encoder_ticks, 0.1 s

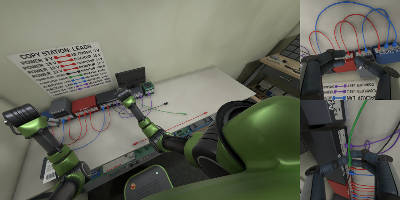R joints -19 23 96 -14 -61 -159, 695 -31 957, 33 11 -94, -94 0 -33, 4, tips 0 -12 129, 12 10 130, -12 10 130. L joints 16 24 118 -21 -102 -135, 585 380 1046, 28 -11 -95, 39 92 0, 19, tips 0 19 129, 12 -17 130, -12 -18 131. Torso joints 600. Base. Head -24 50. Camera 105 -30 1601, 58 -26 -77, -41 -91 0
1829,2311,3140,1893,1359,235,4,0,-12,129,12,10,130,-12,10,130,2231,2323,3387,1805,885,513,19,0,19,129,12,-17,130,-12,-18,131,600,0,0,2048,1774,2618

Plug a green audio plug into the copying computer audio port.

1841,2336,3065,1851,1446,226,0,0,-10,127,12,8,129,-12,8,129,2231,2323,3388,1806,885,513,19,0,20,130,12,-18,131,-12,-18,131,600,0,0,2048,1774,2618
